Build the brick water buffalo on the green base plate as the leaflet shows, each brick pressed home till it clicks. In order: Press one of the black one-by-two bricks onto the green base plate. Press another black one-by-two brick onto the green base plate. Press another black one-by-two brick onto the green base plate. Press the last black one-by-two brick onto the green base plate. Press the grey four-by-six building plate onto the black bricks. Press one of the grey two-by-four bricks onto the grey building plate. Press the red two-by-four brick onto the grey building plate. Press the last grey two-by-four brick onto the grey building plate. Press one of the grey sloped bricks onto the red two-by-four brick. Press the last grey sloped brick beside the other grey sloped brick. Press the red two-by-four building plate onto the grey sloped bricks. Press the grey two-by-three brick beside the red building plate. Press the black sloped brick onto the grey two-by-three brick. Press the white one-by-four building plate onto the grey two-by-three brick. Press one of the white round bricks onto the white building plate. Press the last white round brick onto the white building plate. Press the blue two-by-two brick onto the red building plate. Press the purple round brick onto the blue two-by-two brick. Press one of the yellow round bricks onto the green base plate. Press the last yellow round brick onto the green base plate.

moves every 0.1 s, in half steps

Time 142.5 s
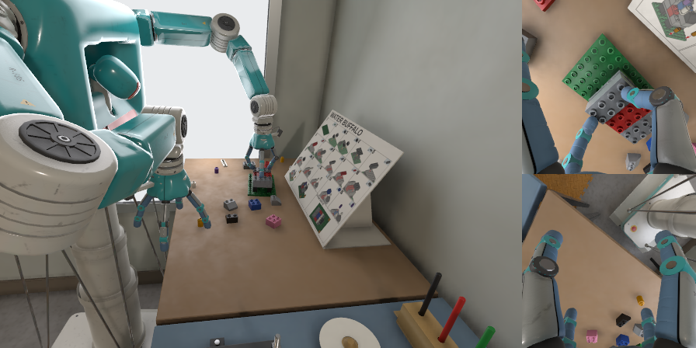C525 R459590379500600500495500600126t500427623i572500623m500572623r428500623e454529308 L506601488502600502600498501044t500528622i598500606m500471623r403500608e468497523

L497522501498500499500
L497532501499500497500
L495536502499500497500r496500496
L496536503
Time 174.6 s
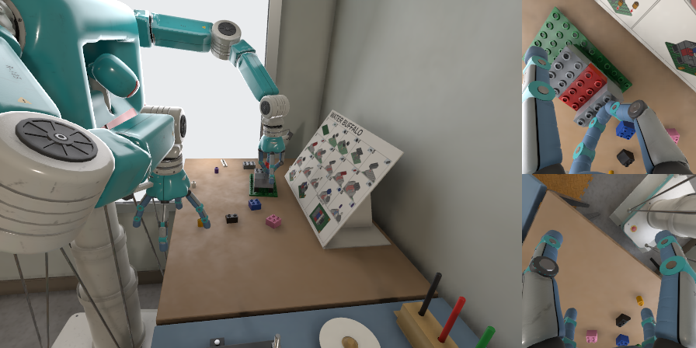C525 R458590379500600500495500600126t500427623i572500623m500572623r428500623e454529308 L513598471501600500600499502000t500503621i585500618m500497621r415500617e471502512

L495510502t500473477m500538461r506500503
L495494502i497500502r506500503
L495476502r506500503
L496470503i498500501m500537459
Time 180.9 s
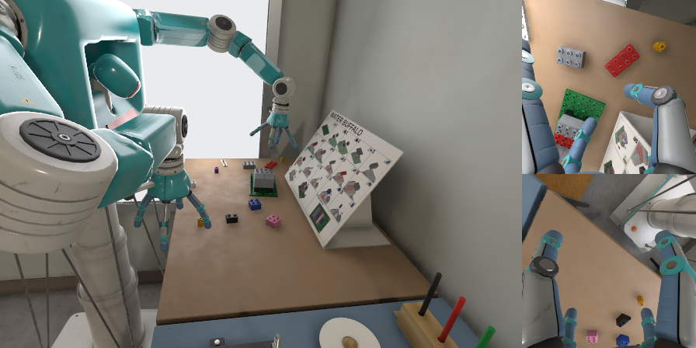C525 R459590379500600500495500600126t500427623i572500623m500572623r428500623e454529308 L518590519490599503532500595051t500532623i596500608m500468623r408500612e464498533

L516504516500444500500e507516488
L516504513500444500500e506514485
L516502513500444500500
L514504512500442500500
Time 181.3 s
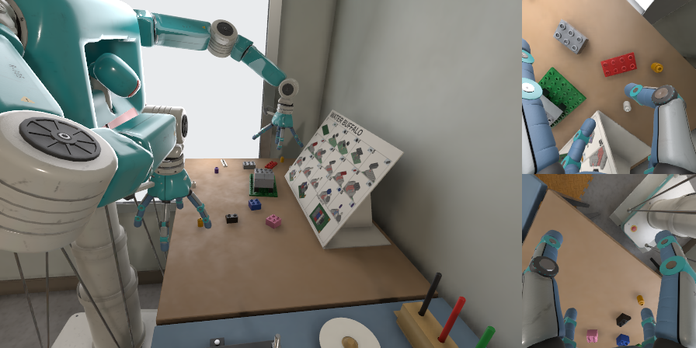C525 R459590379500600500495500600126t500427623i572500623m500572623r428500623e454529308 L522591522490599499489500599053t500533623i596500608m500467623r408500612e465501530

L511506513500442500500
L511504513500444500500
L511504513500444500500
L512504511500444500500
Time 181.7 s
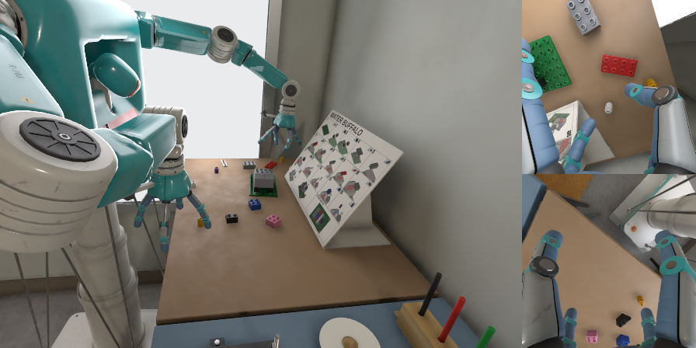C525 R459590379500600500495500600126t500427623i572500623m500572623r428500623e454529308 L525593525491599495448500585053t500533623i596500608m500467623r408500612e465506529

L510506510500444500500e500512491
L507510508500444500500e501510494
L503510506501444498500e499506502
L495510502500442500500e492496510
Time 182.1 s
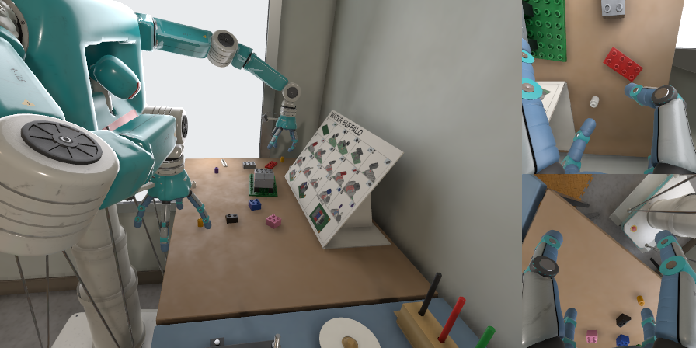C525 R459590379500600500495500600126t500427623i572500623m500572623r428500623e454529308 L527596526494600492417500556053t500533623i596500608m500467623r408500612e466509528

L486508497500442500500
L483506493500444500500
L484502491500444500500
L483504493500442500500
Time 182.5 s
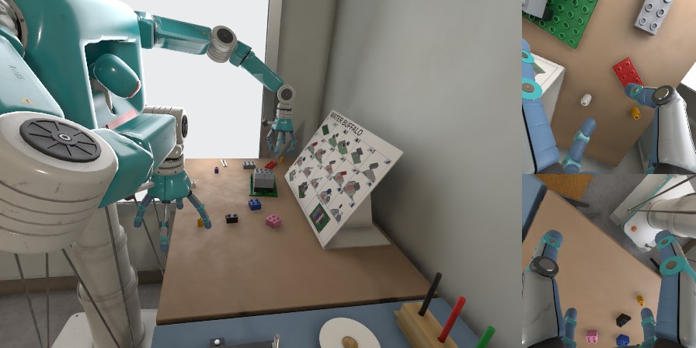C525 R459590379500600500495500600126t500427623i572500623m500572623r428500623e454529308 L524598525498600490401500516053t500533623i596500608m500467623r408500612e464505532

L483504493498442499500
L481504494498444499500e490488522
L480504496500444500500e488488521
L481506501500442500500
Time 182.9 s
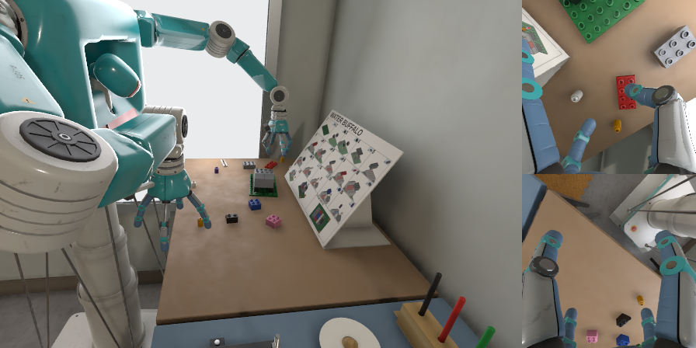C525 R459590379500600500495500600126t500427623i572500623m500572623r428500623e454529308 L521599524502599490402500478053t500533623i596500608m500467623r408500612e462501536

L481506505500442500500
L484504512500442500500e491494516
L486506517499442502500
L487508520499442502500
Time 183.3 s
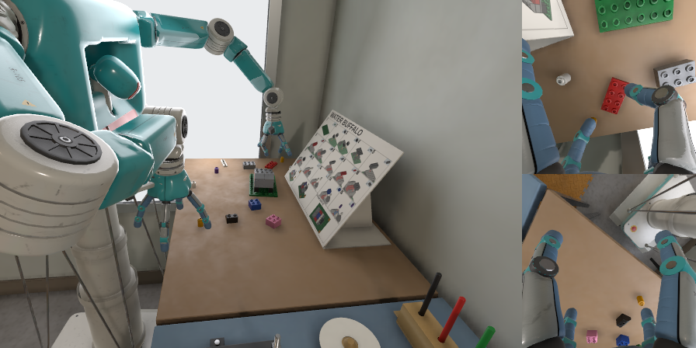C525 R459590379500600500494500600126t500427623i572500623m500572623r428500623e454529308 L517602526506600493424500434053t500533623i596500608m500467623r408500612e460500539

L491510520500444500500e492504510
L494518515500450500500e499514502
L496522511500458500500e498516499
L497514505500476500500
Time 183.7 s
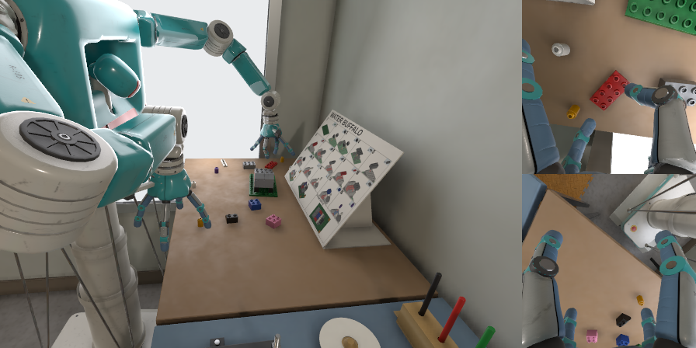C525 R459590379500600500495500600126t500427623i572500623m500572623r428500623e454529308 L516606530509600496454500411053t500533623i596500608m500467623r408500612e460502540

hold
hold
hold
L500516496
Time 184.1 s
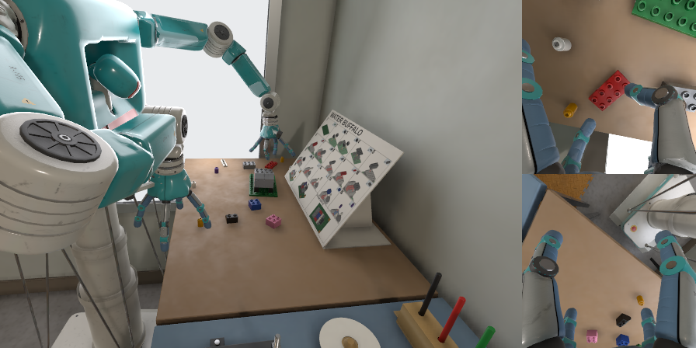C525 R459590379500600500495500600126t500427623i572500623m500572623r428500623e454529308 L516606530509600496457500410053t500533623i596500608m500467623r408500612e460502540

L501534494
L500534496498500499500
L501520498
L500510500
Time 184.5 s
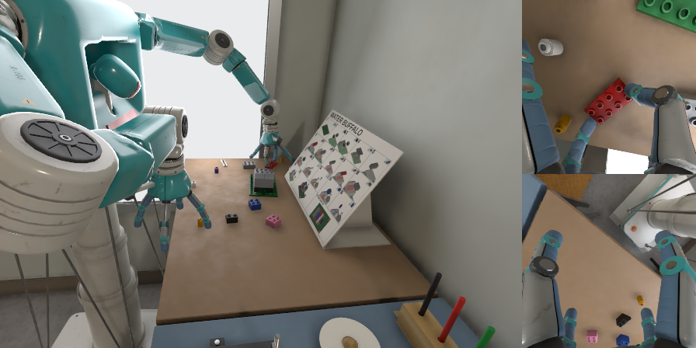C525 R459590379500600500495500600126t500427623i572500623m500572623r428500623e454529308 L517613529509599495457499410053t500533623i596500608m500467623r408500612e460508538

L499504497
hold
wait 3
Lt500496500m500504500
Lt500488500m500512500
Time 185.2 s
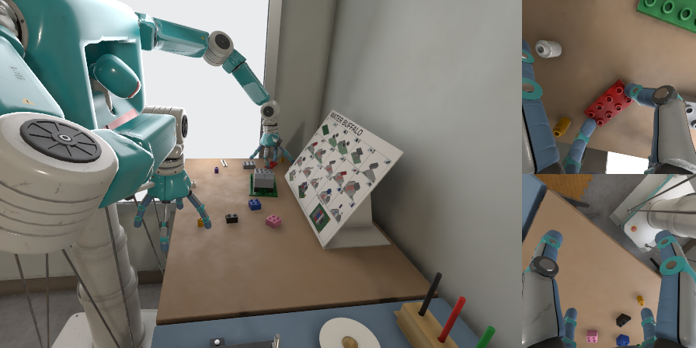C525 R459590379500600500495500600126t500427623i572500623m500572623r428500623e454529308 L517614529509599495457500410053t500533623i596500608m500467623r408500612e460509538

Lt500488500m500512500
Lt500494498i499500501m500509497
L499496502t500493496i497500503m500511495r498500498
L497480498500502500500t500497497m500508496
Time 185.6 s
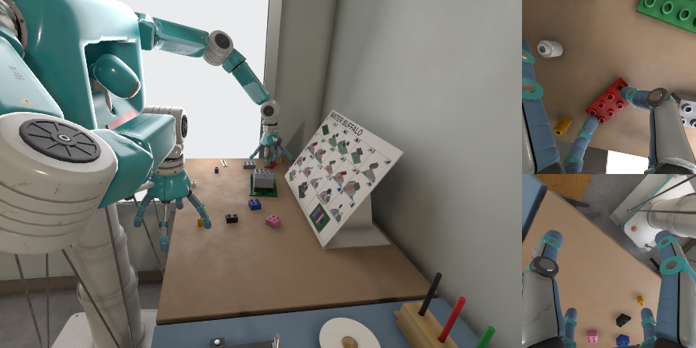C525 R459590379500600500495500600126t500427623i572500623m500572623r428500623e454529308 L517613529509599495457499410039t500526623i596500609m500473623r408500612e460509538

L492462489501506498500t500495498i496500503m500508497r499500499
L485454464501518498500t500493498i498500501m500510497
L480456441500532500500t500491498i498500501m500511497e508446490
L482458426502544501500t500491497i497500502m500512496r498500499e512452482
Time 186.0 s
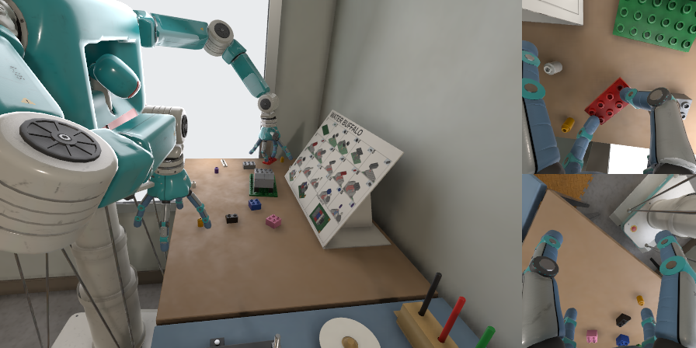C525 R459590379500600500495500600126t500427623i572500623m500572623r428500623e454529308 L514605522509599494445500416039t500526623i592500612m500474622r409500613e461499538

L487456421502552501500t500490496m500514495e511462481
L490458423500554500500t500489496m500516494r499500499e511472481
L495458426500554500500t500488495i498500502m500517493
L495460426500554500500t500487495i498500502m500518493r502500501
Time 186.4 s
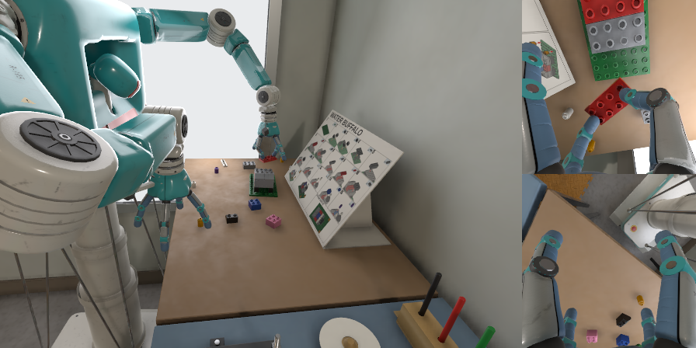C525 R459590379500600500495500600126t500427623i572500623m500572623r428500623e454529308 L512597507507599492420501440038t500525623i589500614m500474623r409500613e463492534

L495460426500554500500i497500502m500520492r503500502
L492468424499552502500t500486494m500521491r504500503
L489474425500548500500t500485494i498500501m500522490r504500503
L486484430500540500500t500483493i499500501m500524489e514494467
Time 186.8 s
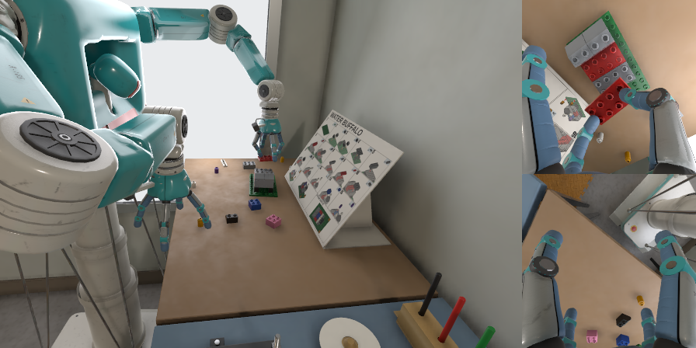C525 R459590379500600500495500600126t500427623i572500623m500572623r428500623e454529308 L511590489502599490402500481038t500525623i586500616m500474623r412500615e466490528

L485494441500528500500e513498468
L488510464500518500500t500485493i498500501m500522489e511510476
L494520483500512500500t500492497i498500501m500511495r501500501e507514483
L497516494t500510507i511500492m500487510r490500492e505514491
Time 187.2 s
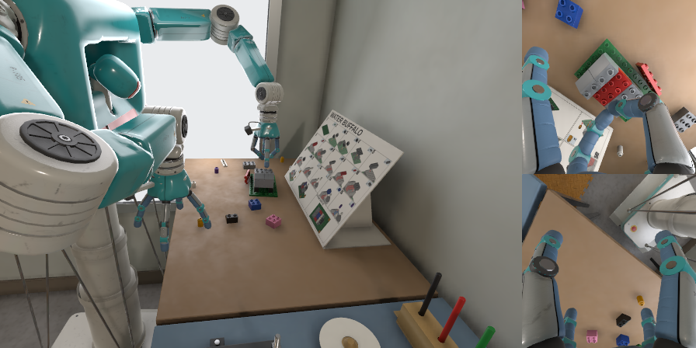C525 R459590379500600500494500600126t500427623i572500623m500572623r428500623e454529308 L509591480500600490400500496000t500508616i585500617m500497613r414500616e468491523

Lt500507505i511500492m500491508
Lt500493497i505500496m500509496r496500497
Lt500502502i503500497m500494503r496500496
Lm500492504
